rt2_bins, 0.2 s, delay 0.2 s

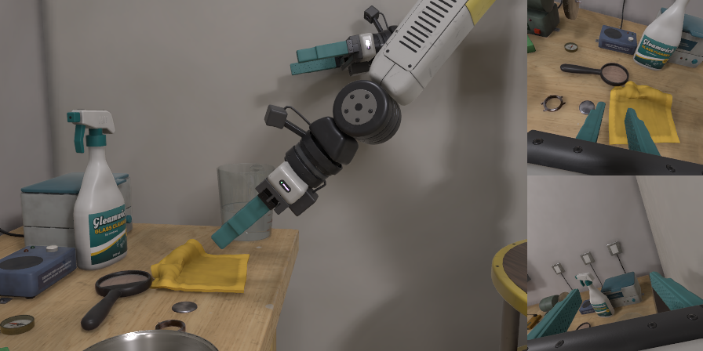R 502 -465 1235, 98 -9 -17, -11 -98 -16, 110. L 687 -135 977, 67 -32 -67, -39 -92 4, 34. Camera 755 584 1184, -16 -97 -17, -99 17 0

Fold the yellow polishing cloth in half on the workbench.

0 128 128 128 128 128 128 0 132 124 122 131 130 137 177
